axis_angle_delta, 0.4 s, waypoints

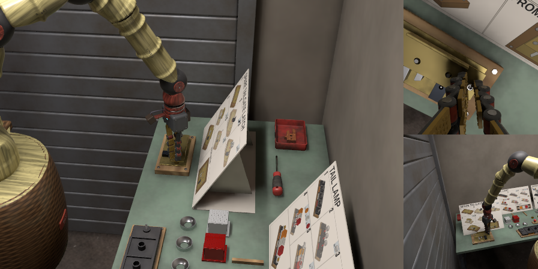R 505 287 62, 0 0 -100, 49 -87 0, 8. Base. Camera 647 -972 1078, -4 80 -59, 100 5 0

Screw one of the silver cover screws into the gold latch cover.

position: 0.1 0.0 0.1; rotation: -0.01 -0.02 -1.00 23.0; gripper: 1.7
